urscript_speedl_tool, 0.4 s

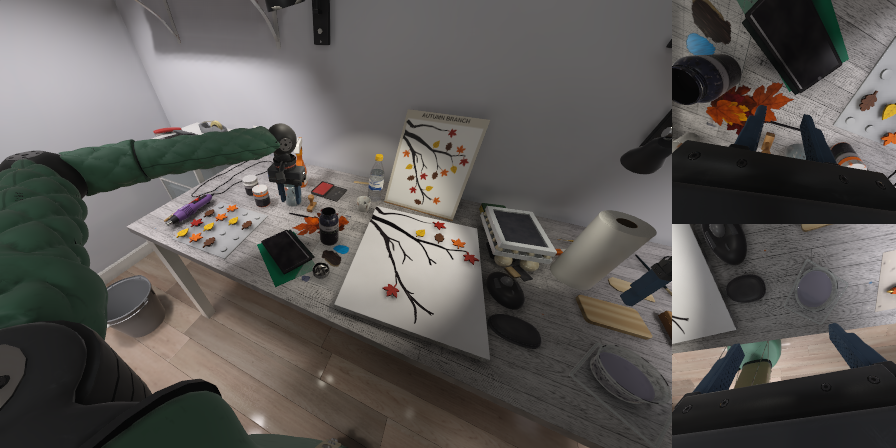R 560 359 199, 0 100 0, 93 0 -36, 110. L -158 470 673, 0 100 0, -97 1 23, 45. Base. Head 21 41. Camera 1399, 0 66 75, 100 0 0

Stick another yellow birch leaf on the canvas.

speedl(in_tool([0.000, -0.001, 0.000, 0.00, 0.00, 0.00]), a=5) # right
rq_move(0) # right
speedl(in_tool([0.003, 0.231, 0.056, -0.01, -0.01, 0.10]), a=5) # left
rq_move(152) # left
set_base([0.000, 0.000, 0.000])
set_head([0.00, 0.00])
